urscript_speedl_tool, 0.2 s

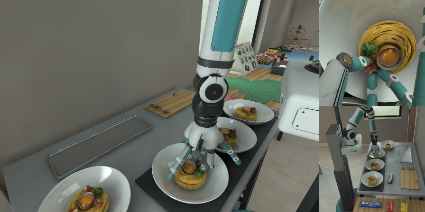R 116 399 379, 0 100 0, -23 0 97, 21, tips 0 -19 147, 106 -34 135, 10 15 147, -11 15 147, -106 -34 135. Base. Camera 456, -1 46 89, 100 3 0

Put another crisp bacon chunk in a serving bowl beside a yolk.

speedl(in_tool([0.002, 0.002, -0.011, 0.00, 0.00, 0.00]), a=5)
rq_move(220)
set_thumb([0.000, 0.000, 0.000])
set_index([0.013, -0.006, -0.017])
set_middle([0.000, 0.000, 0.000])
set_ring([-0.003, -0.006, 0.000])
set_little([-0.016, -0.005, -0.016])
set_base([0.000, 0.000, 0.00])
